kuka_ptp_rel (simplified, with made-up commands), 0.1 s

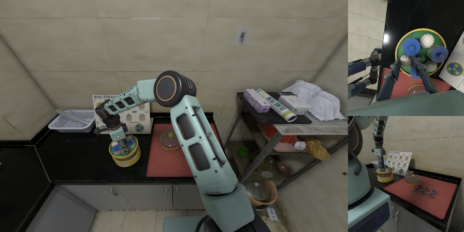R joints -19 53 42 83 -38 59 -49, 437 407 149, 0 0 -100, 88 48 -1, 38. Torso joints 383. Base. Camera 4 133 763, 75 -2 -66, -2 -100 0

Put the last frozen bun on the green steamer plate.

PTP_REL {A1 -0.05, A2 0.05, A3 -0.03, A4 -0.03, A5 -0.02, A6 -0.03, A7 0.03}
GRIP(1.0)
